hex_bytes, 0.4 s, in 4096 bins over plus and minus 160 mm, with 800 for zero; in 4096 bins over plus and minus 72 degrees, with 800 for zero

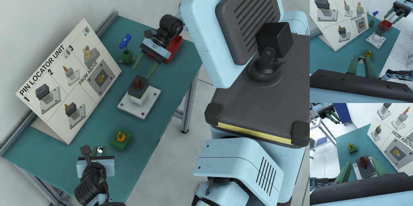R -51 988 781, -54 57 -62, -75 0 66, 60. L -185 990 447, -4 57 82, 100 1 5, 21. Base. Camera 2023, 0 84 54, 100 0 0

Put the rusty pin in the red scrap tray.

78280F9878008008009E2800800800800800800FFF800800800
